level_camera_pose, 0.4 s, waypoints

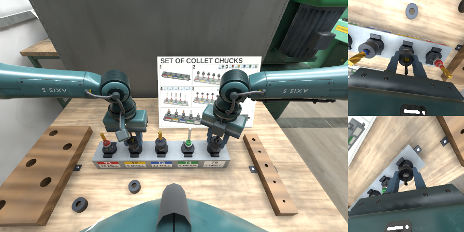R 138 393 288, 0 100 0, 86 0 -51, 34. L -133 394 288, 0 100 -1, -100 0 1, 34. Base. Head 0 44. Camera 502, 0 69 72, 100 0 0
R534598322500600500586500449034 L467599322500600499400500501034 B500500500 E500500

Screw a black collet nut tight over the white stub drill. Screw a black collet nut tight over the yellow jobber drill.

R534598322501600500517499401025 L467599322500600499435500576024
